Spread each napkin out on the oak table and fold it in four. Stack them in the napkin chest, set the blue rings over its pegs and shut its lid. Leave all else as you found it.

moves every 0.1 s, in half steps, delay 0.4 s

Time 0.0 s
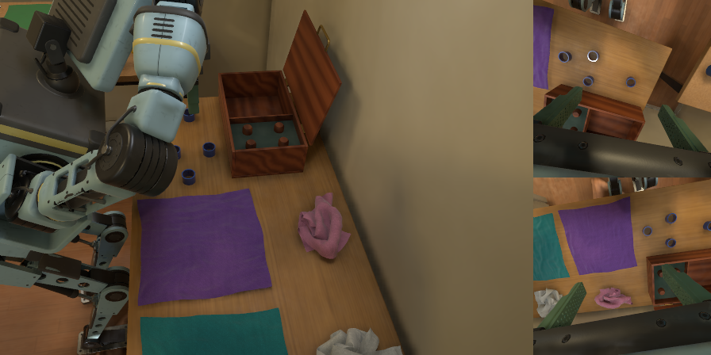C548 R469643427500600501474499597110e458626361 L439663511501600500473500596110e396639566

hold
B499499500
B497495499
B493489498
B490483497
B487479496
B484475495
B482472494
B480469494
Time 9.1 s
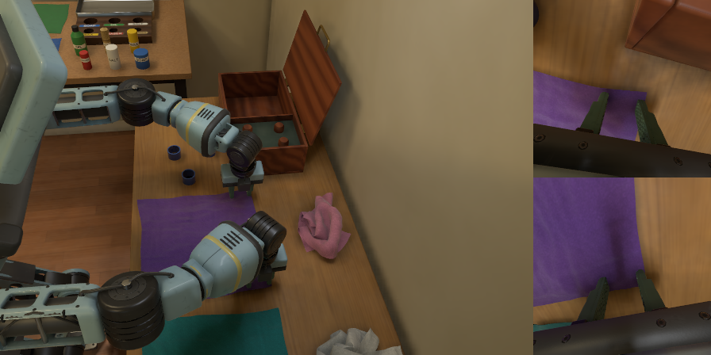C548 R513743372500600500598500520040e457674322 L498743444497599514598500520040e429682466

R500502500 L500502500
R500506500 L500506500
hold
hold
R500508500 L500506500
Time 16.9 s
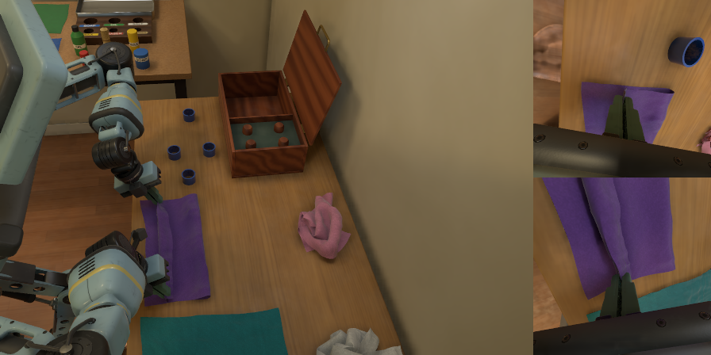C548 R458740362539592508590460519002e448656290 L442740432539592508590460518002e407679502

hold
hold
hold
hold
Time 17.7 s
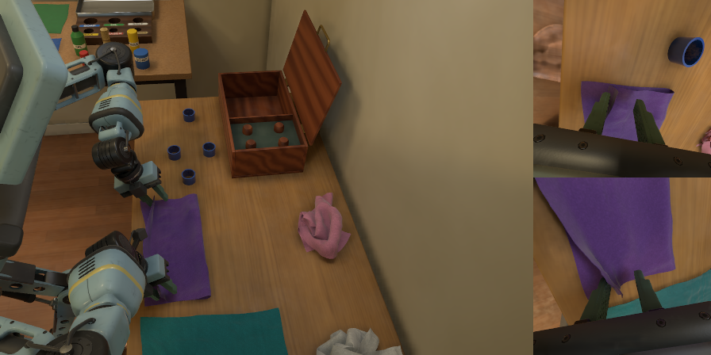C548 R458740362539592508590460519035e448656290 L442740432539592508590460518035e407679502

R482494495 L482494497
R472490493 L474490495
R468486493 L468486493
R468478493500500506500 L468478493498500506500
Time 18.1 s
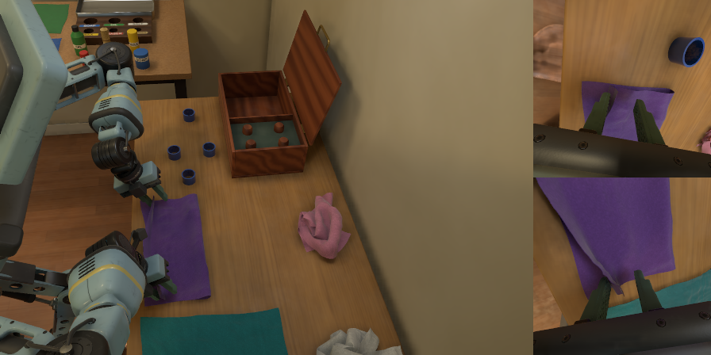C548 R457740362539592508590460519035e448656289 L441740432539592508590460518035e407678502

R472468495497502514500 L472468495497500514500
R478460495495502520500 L478460497497500520500
R486458497495500522500e489496479 L486458497495500524500
R490462500495500524500 L490462498495500524500
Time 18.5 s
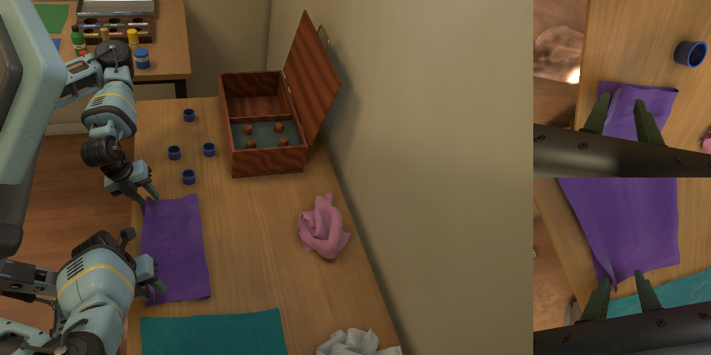C548 R451736360538592508590461519035e447654288 L435737430538592508590461518035e407676502

R494472498495500522500 L494470498495500520500
R498484500497500512500 L498484498497500512500
hold
L500500500
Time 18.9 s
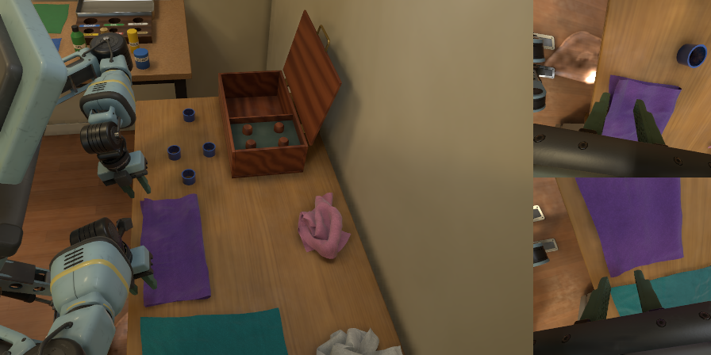C548 R447727359520598504596479519035e445652284 L431727429521598504596479519035e406671503

hold
hold
hold
hold
Le502516500
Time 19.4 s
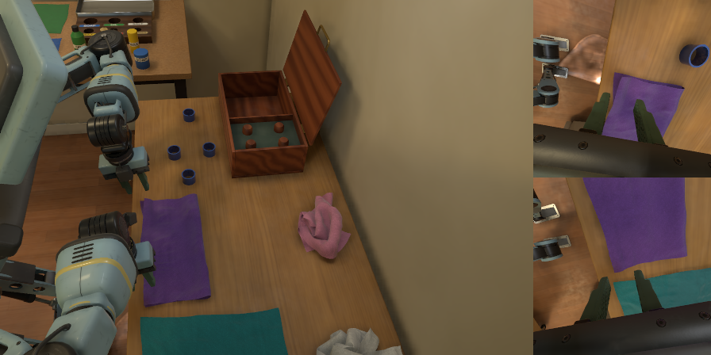C548 R447726359517598504596482520035e444651284 L431726429517598504597483519035e405670503

Le504526498
R500500500500500500505 L502500500500500500505e504530500
R500498500500494502500 L510496496500504500500e506520496
R502496500498486502500 L518490491500512502500
R504494500498480502500 L527486485502520504500
R502494502496476504500 L535484484502524506500
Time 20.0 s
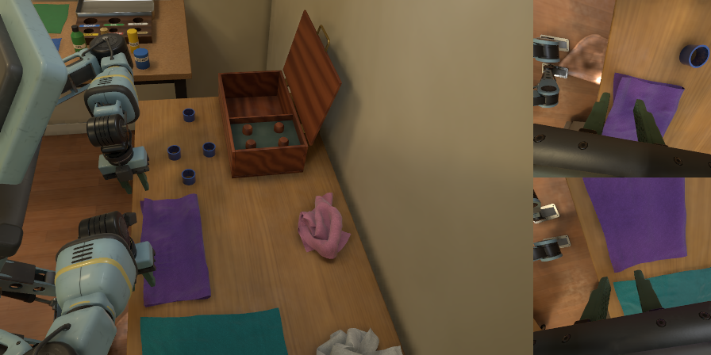C548 R447726359517598504596482520036e444651284 L431726429517598504597482519040e406674503

R502494502496474506500 L539484480502526506500
R502496502496472506500 L541484476500528506500
R502496500498470506500 L541486474500528506500
R502496502498470506500 L541490474502528504500
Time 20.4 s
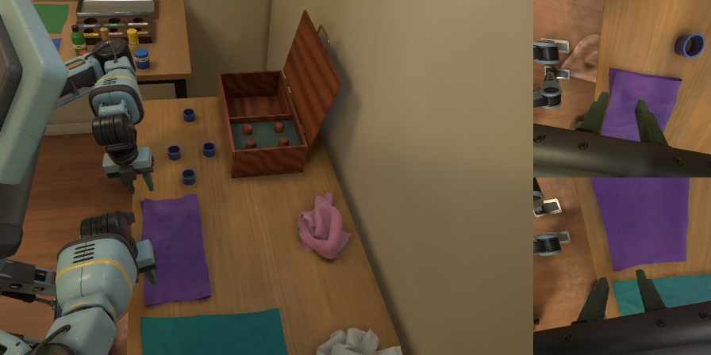C548 R447724359515599504593485533040e444652283 L436723427514599502599486506040e409674500

R502498502496470506500e502500504 L539492472502530504500
R502498502496470504500 L537494470500530506500
R502498500496472504500 L535494470500528506500
R502498500496472506500 L534496468502528506500
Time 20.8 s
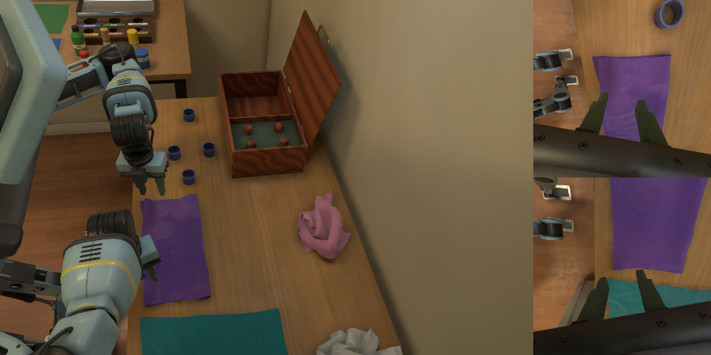C548 R447723360509599504584490554040e444653283 L446720421510599501598490485040e415673493

R502500502496470506500 L532498465502528506500
R500500502496470506500 L530498465502528504500e524492455
R500500500496472506500 L528498465500528504500
R502500500498472504500e502500506 L528500463500528506500
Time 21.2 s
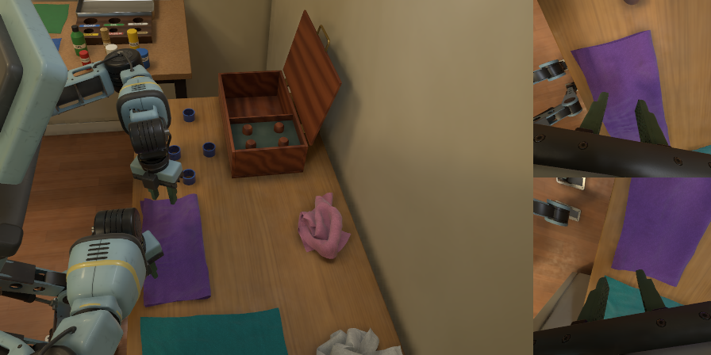C548 R448723360505600502570495572040e445653284 L454718414505600500593495463040e421673484

R502502502498470502500 L526502459500530506500
R502502502498470498500 L526504457498530504500
R504504504500470496500 L526508457498530502500
R504508504500470496500 L524512457498530502500
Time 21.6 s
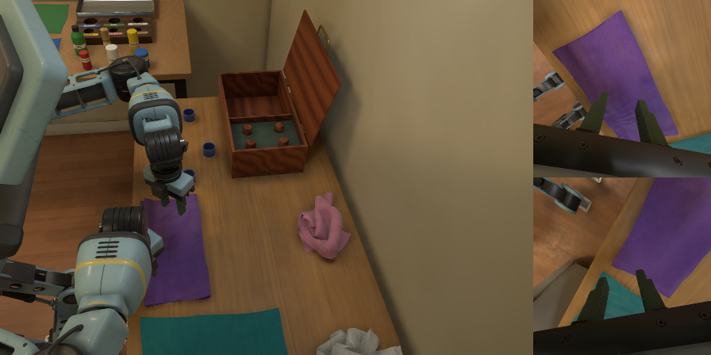C548 R448723360501600500554499584040e446654285 L459718407501600500584499446040e426673474

R502512504500470498500 L524514453496530502500
R502514506500470498500 L526518451496528502500
R500514508500470496500e504502510 L526522451498528502500e511506442
R500516508500472496500 L524524451498530504500e509506440
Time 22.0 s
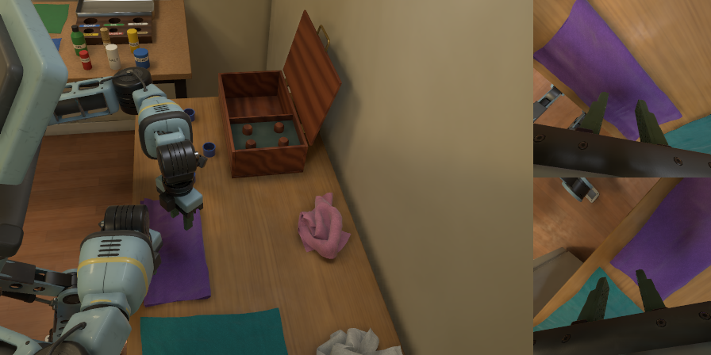C548 R449724361502600500533499594040e447655286 L465719398497600500569502428040e430674463

R502516506498472496500 L522526449498530504500
R502518506498470496500 L521530445496530502500
R500520508500472498500 L518528447496528502500
R500518508500476498500 L516526453498524502500
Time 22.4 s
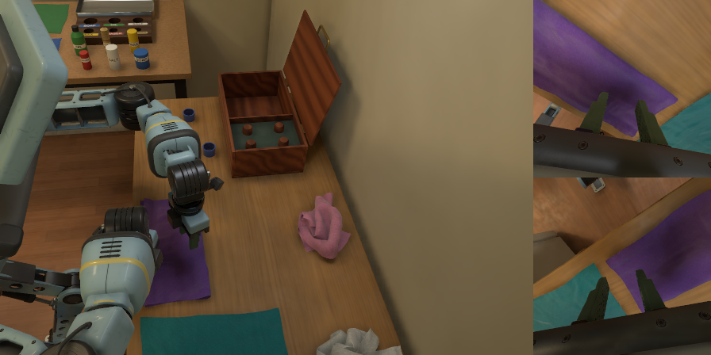C548 R449727362505600500510499599040e448657288 L470724387494600498551502414040e432676450

R502514506500480498500 L514522461498520500500
R500512504500484498500 L509518470498516500500
R500506502500490498500 L505510484
R500502502 L502504494500502500500
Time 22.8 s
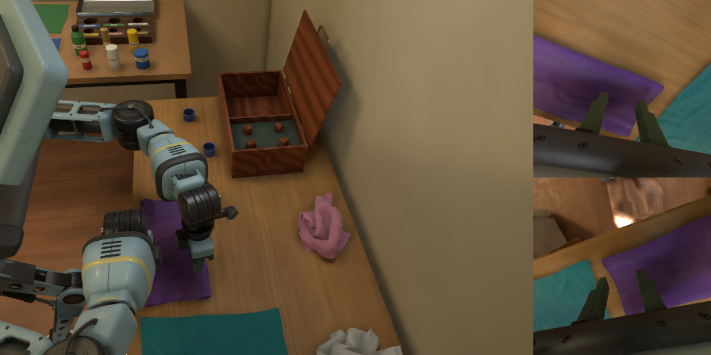C548 R449731364507600501489500599040e449659289 L475730375491600498531501405040e433680435

hold
R500500500
hold
R500512498 L500510500
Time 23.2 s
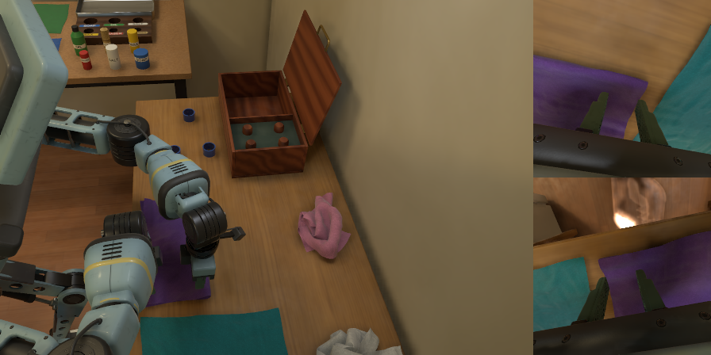C548 R449733365509600501478500598040e450660290 L477733370490599498522500402040e432682429

R500526498 L500526500
R500534498e504510500 L500534500
R500534498 L500534500
R500532498 L500534500
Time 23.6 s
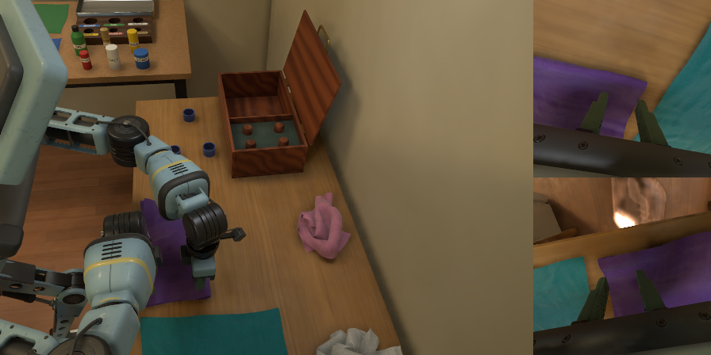C548 R449734365509600501479500598040e450661290 L477734370490599498521500402040e432682429

R500532498 L500532498
R500522498 L500522498
R500508498 L500508500
hold
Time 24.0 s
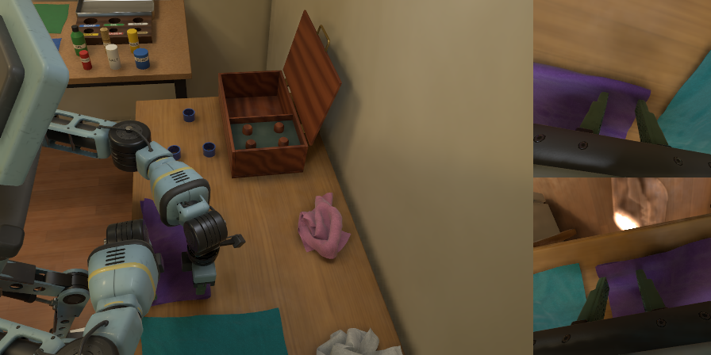C548 R449742364509600501479501598040e451664291 L477742370490599498521500402040e432687429

hold
R502504500 L500504500
R502508500 L500506500
hold
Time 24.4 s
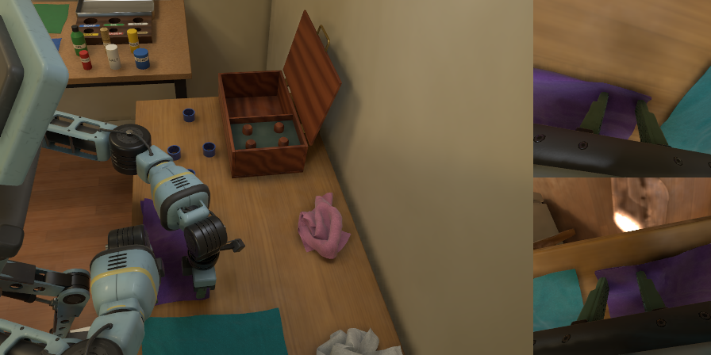C548 R449744364509600502479500598040e451666291 L477744370490600498521500402040e432688429

hold
R500508498500500500497 L500506500500500502497
R500506498
R502506498498500500497 L500506502502502500497
hold
